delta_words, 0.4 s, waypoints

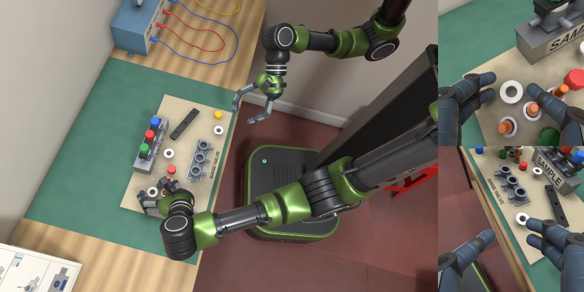R 164 779 475, -56 67 -49, -77 -21 60, 38, tips 0 -28 146, 12 27 146, -12 27 146. L -93 844 241, -60 67 44, 72 21 66, 38, tips 0 28 145, 12 -27 146, -12 -27 146. Camera 880, 10 90 42, 99 -11 0

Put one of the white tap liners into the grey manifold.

R right 0 open 1t500500499i500500500m500500500 L right 0 close 15t500492500i500508500m500508500
